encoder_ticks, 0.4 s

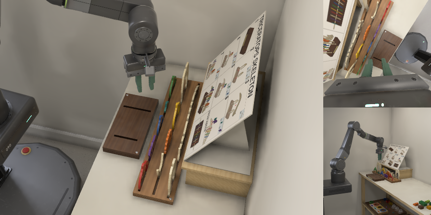R joints -22 36 73 0 72 77, 583 143 231, 0 0 -100, -82 -58 0, 26. Torso joints 419. Camera 880 -601 1072, -20 62 -76, 95 32 0
1795,2457,2873,2046,2863,2926,26,419

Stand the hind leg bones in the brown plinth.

1711,2555,2723,2048,2916,3185,26,419
